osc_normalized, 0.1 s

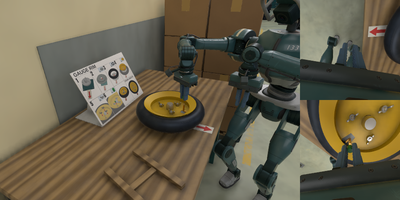R 532 -185 153, 1 0 -100, -8 -100 0, 13. L 441 41 184, 0 -1 -100, 15 -99 1, 14. Base. Camera 1141 376 584, -52 -71 -48, -80 60 -2

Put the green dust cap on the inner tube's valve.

[-0.002, 0.002, -0.017, 0.000, 0.000, 0.000, 0.99, 0.000, 0.000, 0.000, 0.000, 0.000, 0.000, 0.75, 0.000, 0.000, 0.000]
